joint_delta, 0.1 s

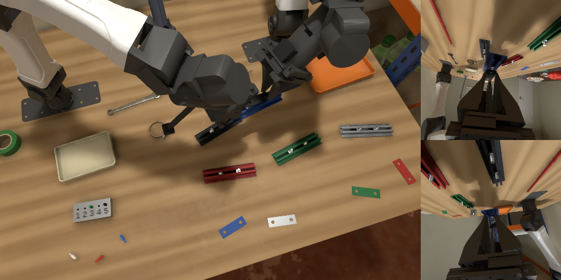R joints 54 16 98 32 61 -37, 272 93 98, -11 68 -72, -98 -18 -2, 15. L joints 14 -25 130 54 52 -57, 256 174 117, 13 -66 -74, 98 21 -2, 19. Camera 532 -24 639, -37 9 -93, 29 96 -2

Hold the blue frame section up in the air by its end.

R499500500504500500490 L540523472514546514498
